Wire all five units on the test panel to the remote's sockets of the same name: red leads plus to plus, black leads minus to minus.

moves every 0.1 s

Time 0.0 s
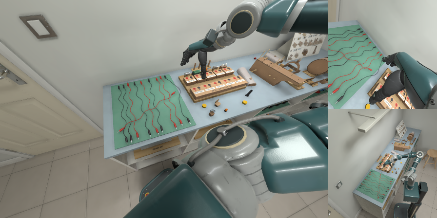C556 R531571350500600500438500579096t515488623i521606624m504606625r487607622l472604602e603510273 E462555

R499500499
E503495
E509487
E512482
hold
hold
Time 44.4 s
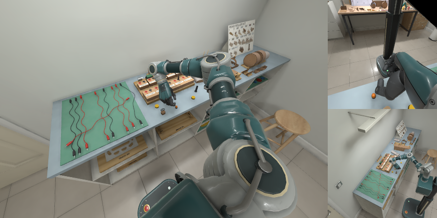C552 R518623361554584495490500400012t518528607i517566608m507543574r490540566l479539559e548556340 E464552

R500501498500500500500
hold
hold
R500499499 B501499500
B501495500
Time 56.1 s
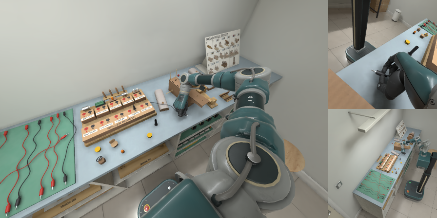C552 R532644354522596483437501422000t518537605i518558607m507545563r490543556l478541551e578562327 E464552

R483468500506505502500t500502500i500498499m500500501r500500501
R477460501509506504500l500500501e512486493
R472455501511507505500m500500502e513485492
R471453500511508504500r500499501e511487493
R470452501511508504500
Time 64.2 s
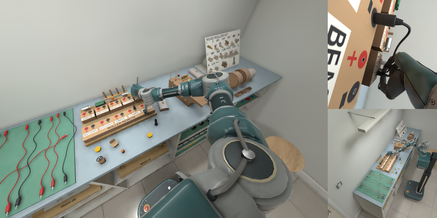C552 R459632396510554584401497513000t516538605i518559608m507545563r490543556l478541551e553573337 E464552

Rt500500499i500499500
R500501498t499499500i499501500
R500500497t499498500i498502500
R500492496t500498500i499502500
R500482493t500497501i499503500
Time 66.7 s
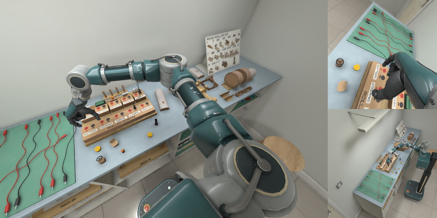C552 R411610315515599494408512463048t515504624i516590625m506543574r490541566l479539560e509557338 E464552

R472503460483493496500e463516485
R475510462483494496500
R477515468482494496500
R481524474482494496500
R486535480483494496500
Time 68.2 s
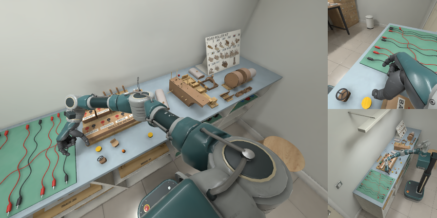C552 R397632294530584454417500445048t515504624i516590625m506543574r490541566l479539560e481581318 E464552

B497527500
B496538500
B496547500
B495554499
B495558499
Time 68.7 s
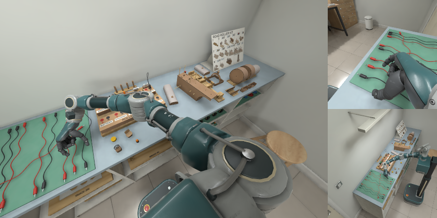C552 R397632294530584455417500445048t515504624i516590625m506543574r490541566l479539560e483581319 E464552

B495560499
B495560500
B495559500
B495555499
B495549499
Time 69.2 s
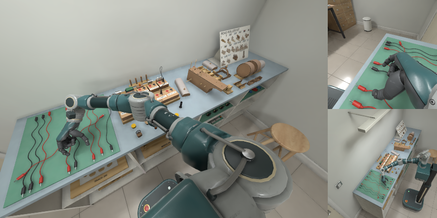C552 R398632295530584455417500445048t515504624i516590625m506543574r490541566l479539560e484581320 E464552

B496541499
B497532500
B498522500
B499510500
hold
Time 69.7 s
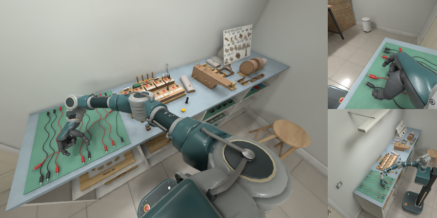C552 R398632295530584455417500445048t515504624i516590625m506543574r490541566l479539560e482581319 E464552

hold
R501504498 B500501500
R499509495
R498511494
R499509496
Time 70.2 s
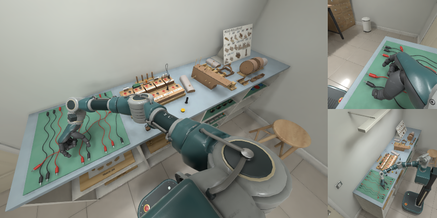C552 R397636293530584455417500445048t515504624i516590625m506543574r490541566l479539560e481583317 E464552

R501506498
hold
hold
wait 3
R501499500
hold
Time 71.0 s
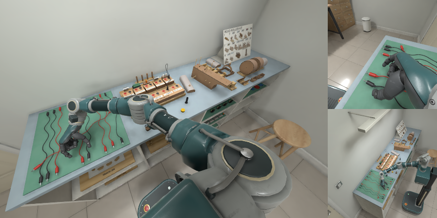C552 R397637294530584455417500445048t515504624i516590625m506543574r490541566l479539560e480583316 E464552

hold
hold
R498500490498500503500e500501500
R495501482496500507500e502503501
R492502477494500509500e503508497
R492503476494501509500
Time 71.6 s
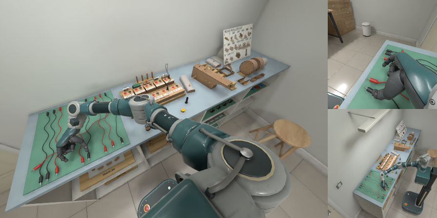C552 R395637288523584450417490445048t515504624i516590625m506543574r490541566l479539560e481585316 E464552

R494507482496501506500
R497512491498500503500
R496510494
R494506494
R491502493
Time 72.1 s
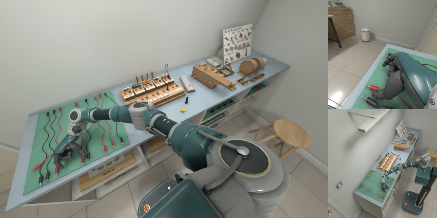C552 R392641282518583447418483446048t515504624i516590625m506543575r490541566l479539560e480589312 E464552

R490500492
R490500492
R491498493
R495491497
R501485504502500498500
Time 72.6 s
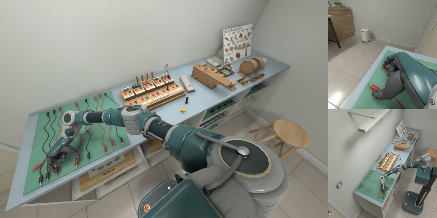C552 R387640279518583447418483446048t515503624i516590625m506543575r490541566l479539560e475588308 E464552

R508487516504500494500
R512493524506500491500
R511497524506501491500
R508498518504500493500
R505499510
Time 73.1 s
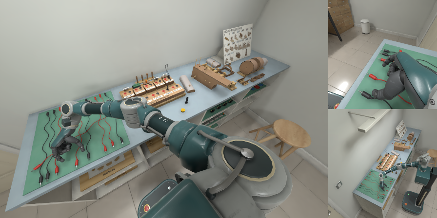C552 R392637290529584453416499446048t515503623i516590625m506543575r490541566l479539560e475582311 E464552

R502499502501500499500
R501500499501500500500
hold
hold
R501499499
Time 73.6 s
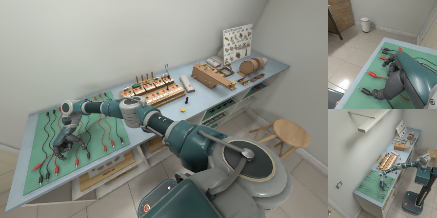C552 R392637291530584454416500445048t515503623i516590625m506543575r490541566l479539560e474582311 E464552

hold
hold
R501501497500502500500t500503497i499495492
R502503494500504500500t501508490i500490484e506501507
R503505494500504500500t501512484i501490484
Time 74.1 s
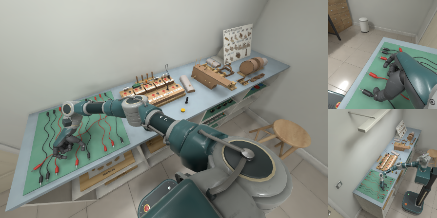C552 R392638290528584453414500448036t516510617i515580613m506543575r490541566l479539560e476582313 E464552

R503504495500504500500t501510487i501491491
R502504493500505500500t501511493i502490498
R502504494500505500500t501510498i501490500
R503504494500504500500t501509499i501495500e507501505
R503504494500504500500t500501499i500498499e506500505
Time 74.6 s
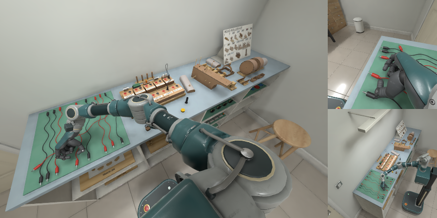C552 R393640287525584451411500455014t517526607i517568608m506543574r490541566l479539560e481584317 E464552

R502504494500504500500t500505497i501491496m500500498r500500498l500500498
R502504494500504500500t500497500i500499500m499500500r500500501l500499500
R502504494500504500500t500501501i500501501m500500501l500500501
R502504494500504500500t501506499i501495499m500500499r500500499l500500499
R502505495500504500500t500501500i500501500m500501500r500499500l500501500
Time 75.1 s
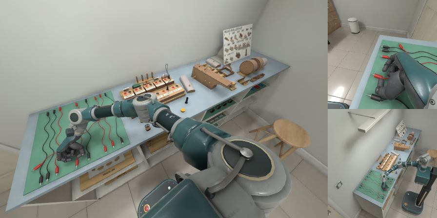C552 R394643284521584449407500462008t517530605i518562606m506543573r490541565l479539559e484585319 E464552

R502506496500503500500t500500501i499502501m500500501
R501509496500502500500t500498501m500500501r500500501l500500501
R501512496501502500500
R501513497
R501512498
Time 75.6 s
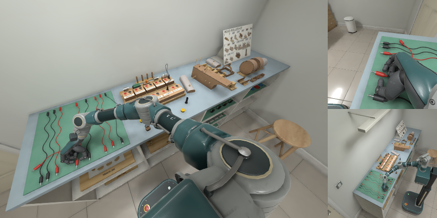C552 R394648283519584449406500465011t517528606i517566608m506544574r490540566l478539560e486588319 E464552

R500507498
R500504498500500500500
Rl501500500
Ri500501501
hold
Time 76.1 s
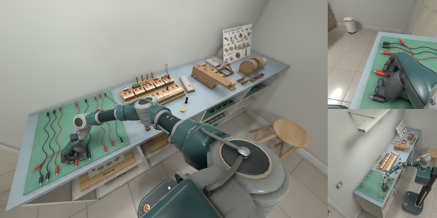C552 R394649283518584449406500466011t518528606i518565607m506544574r490540566l479539559e485589318 E464552

Rt499500501i500502501
Rr500500501
Rt499504501i500496501
Rt499505500
Ri500495500
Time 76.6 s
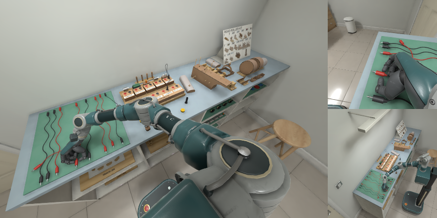C552 R393648283518584449406500466006t518531606i518562608m506543574r490540566l479539559e485589318 E464552

Rt499503500i500495500
Ri500495500
Rt499502500i500495500
Rt499503500i500495500
Rt499499500i500499500
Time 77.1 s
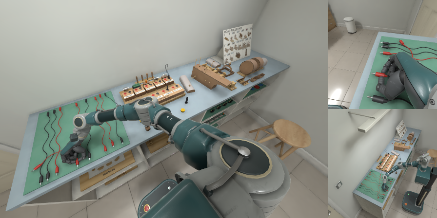C552 R393648283518584449406500466001t518534606i518557608m506543574r490540566l479539559e485589318 E464552

Rt500503498i501496498m500500499r500500499l500500499
R502504499t500506497i501494497m500500497r500500497l500500497
Rt500508496i501492496m500500497
Rm500500497r500500497l501500497
Rm500500497r500500497
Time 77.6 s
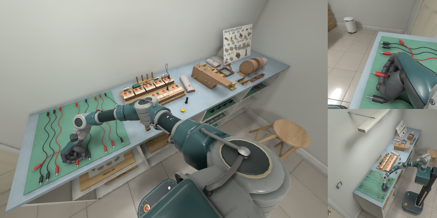C552 R394649283518584449406499465000t518535606i519556607m506544570r490540563l479539556e485589318 E464552

Rm500500497r500500497l501501498
Rm500500497r500500497l500500498
R502502499
R502498499t500507497m500500497r500501497l500500498
R502492498
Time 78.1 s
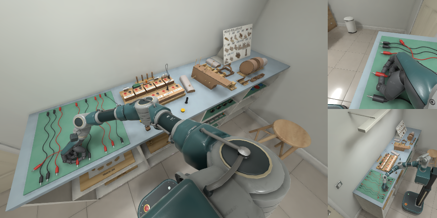C552 R394648283519584449406500465000t518535606i519556607m506544566r490540559l479540553e486588318 E464552

R502483497500500501500i501493497m500500497r500501498l500501498
R502471496503498503500t500504498i501495498m500501498r500501498e503483512
R502457495506496506500t500503499i501496499l500501499e507470518
R503446494509495509500m500501500r499502500l500501500e506466519
R504442493510494510500m500500501e508464517
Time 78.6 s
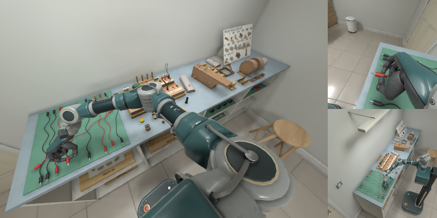C552 R395627281512590459409494460001t518534606i519556608m506545564r490542557l478541552e489577326 E464552

R504442493510494510500t500505498e507464514
R504443493510494509500i501495497e507464511
R505443493510494509500t500506497i501494497m500500499r500500499e505464508
R506443492510494510500t501507496i501493496e507464507
R506443493509494510500t500505498i500496498m500501499l500500499
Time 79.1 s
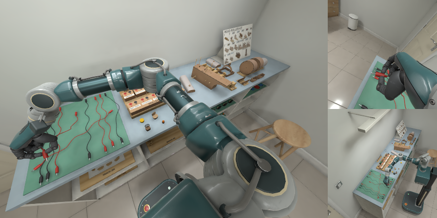C552 R397597279498597477416486448001t518534606i519556608m506545563r490543557l478541552e493556332 E464552

R504444495509494510500t500504498i500497498
R502445498510494509500m500500501l500500501e504468500
R500449503510494509500r500500501e504469499
R496453510510493510500l501500501
R491462520510493510500m500500501
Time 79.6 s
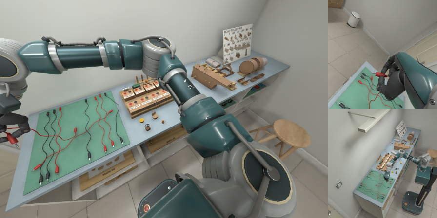C552 R396569282481598494426482436001t518534606i519556608m506545564r490543557l478541552e496541332 E464552

R486470529510494510500
R482478537510494510500
R479483543510494510500e494501497
R477487546510495510500i501496498e492502496
R477487547510495510500t501505498i501495498e490504495
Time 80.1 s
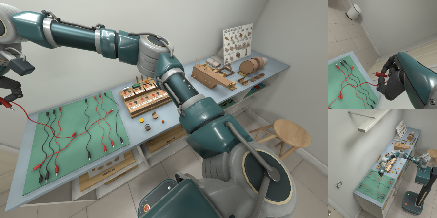C552 R385558306463593509436482425001t518534606i519556608m506545565r490543558l479541552e494539331 E464552

R477488546510494510500t501506497i501494497m500500499r500500499e486504493
R479486542511494510500t501505498i501495498l500500499
R485481529511495510500t500506497i501495497
R492474517511495510500t500507497i501494497m500500499r500501499
R498464506511494510500t500506497
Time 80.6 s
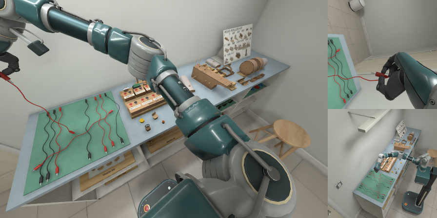C552 R377548323446582520448486416001t518534606i519556608m507545563r490543556l478541551e488539327 E464552

R500457501511494511500t500504498i500497498
R500453500511494511500m500500501e499481494
R500452501510494510500r500499501l500500501e498479492
R500451500510494510500e496479490
R499452500510494510500e494480488
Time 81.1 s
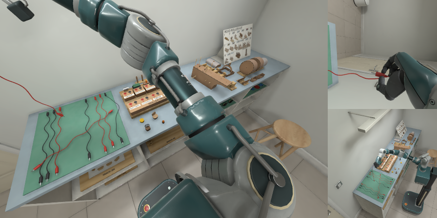C552 R376521325429565527460494408001t518534606i519556608m507545564r490542557l478541552e488529324 E464552

R499452500510494510500e493480486
R499459500509495509500
R500478499
Rm500500501
hold
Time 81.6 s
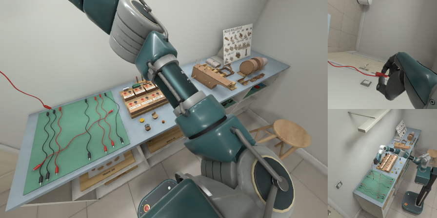C552 R375507326421555529466500406001t518534606i519556608m507545565r490542557l478541552e486522320 E464552

hold
hold
hold
R500500497
hold
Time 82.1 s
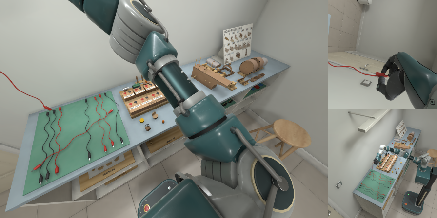C552 R375507325421555529466500406001t518534606i519556608m507545565r490542557l478541552e486522320 E464552

hold
hold
hold
hold
B500499500
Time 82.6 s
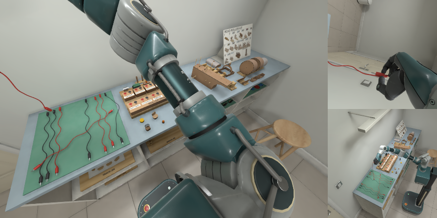C552 R375507325421555529466500406001t518534606i519556608m507545565r490542557l478541552e486522320 E464552

B500495500
R500500498 B499489500
B498482500
B497475500
B497468499
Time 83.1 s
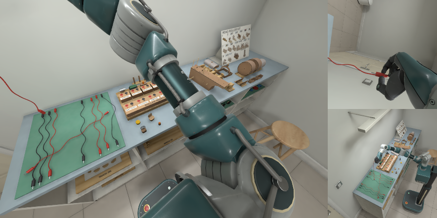C552 R375508325422555529466500406001t518534606i519556608m507545565r490542557l478541552e485522319 E464552

B497462499
B497457499
B496452500
B495448500
B495446500
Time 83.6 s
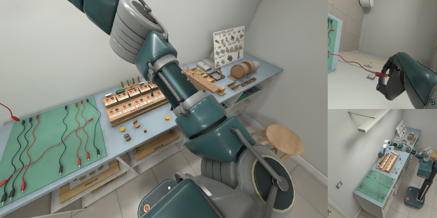C552 R375508325421555529466500406001t518534606i519556608m507545565r490542557l478541552e483522318 E464552

B495444499
B495442499
B495441499
B495442500
B495444500
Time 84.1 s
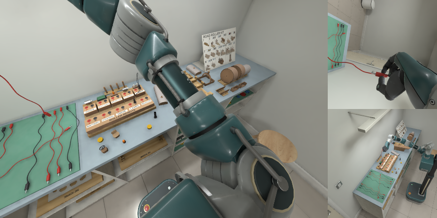C552 R375507325421555529466500406001t518534606i519556608m507545565r490542557l478541552e483522318 E464552

B495447500
B496450499
B496454499
B496458499
B497463500
